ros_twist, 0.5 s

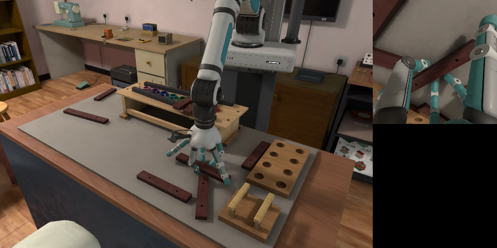R 675 -7 28, 0 -1 -100, -96 29 0, 44, tips 0 -30 147, 111 -36 131, 18 24 147, -18 24 146, -113 -37 129. Base. Camera 1327 190 571, -81 -31 -50, -36 93 0

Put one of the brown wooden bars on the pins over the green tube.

twist: {linear: {x: 0.000, y: 0.000, z: -0.003}, angular: {x: 0.00, y: 0.00, z: 0.00}}
gripper: {position: 0.017}
thumb: {thumb_x: 0.000, thumb_y: 0.018, thumb_z: 0.000}
index: {index_x: 0.000, index_y: 0.000, index_z: 0.000}
middle: {middle_x: -0.013, middle_y: -0.017, middle_z: 0.001}
ring: {ring_x: 0.012, ring_y: -0.016, ring_z: 0.001}
little: {little_x: 0.000, little_y: 0.000, little_z: 0.000}
cmd_vel: {linear: {x: 0.000, y: 0.000}, angular: {z: 0.000}}
